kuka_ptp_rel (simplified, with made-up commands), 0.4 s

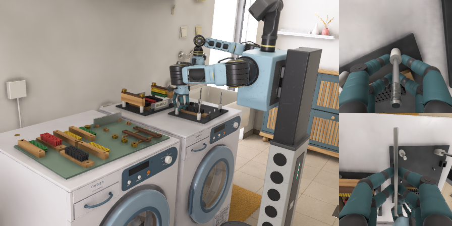R joints 92 41 -83 78 -90 99 34, 556 -239 1023, -1 0 -100, -100 -6 1, 0, tips 19 -7 131, 19 9 131, -19 9 131, -19 -8 131. L joints 80 4 -88 66 -100 86 40, 509 -31 893, 0 0 -100, 93 -38 0, 13, tips 18 15 130, 19 -15 131, -19 -6 128, -19 6 128. Torso joints 700. Base. Camera -489 1405 1420, 57 -76 -30, -79 -61 6

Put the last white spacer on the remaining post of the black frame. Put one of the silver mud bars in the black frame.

L: GRIP(28.4)
L: SET_thumb({thumb_x 0.0, thumb_y 13.0, thumb_z 1.2})
L: SET_index({index_x 0.0, index_y -15.1, index_z 2.3})
L: SET_middle({middle_x 0.0, middle_y -14.9, middle_z 3.5})
L: SET_ring({ring_x 0.0, ring_y 15.9, ring_z 3.5})
